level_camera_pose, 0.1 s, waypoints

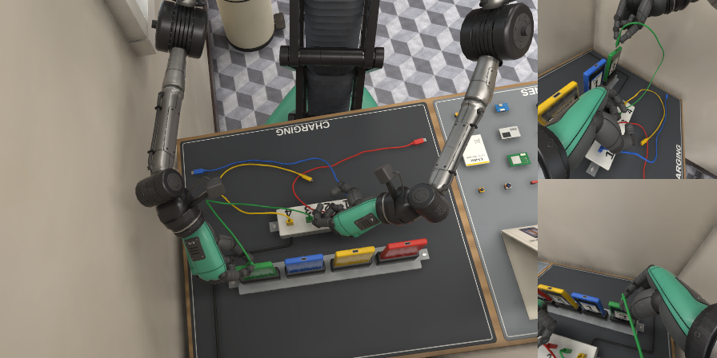R -120 817 141, 55 84 2, 5 0 -100, 0, tips 15 37 124, 16 55 125, 6 45 62, -10 43 56, -22 42 51. L 29 884 287, -49 59 64, 69 -19 70, 12, tips 17 -28 106, 17 -66 108, 6 -43 74, -10 -40 66, -22 -39 60. Base. Camera 1021, -9 93 35, 100 10 0
R470704285555584502505500400000t500500500i500500500m500500500r500500500l500500500 L507721322451559564569481570012t500500500i500500500m500500500r500500500l500500500 B500500500

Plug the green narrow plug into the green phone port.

R470704285554584502505500400000t502508497i502492497l501499501
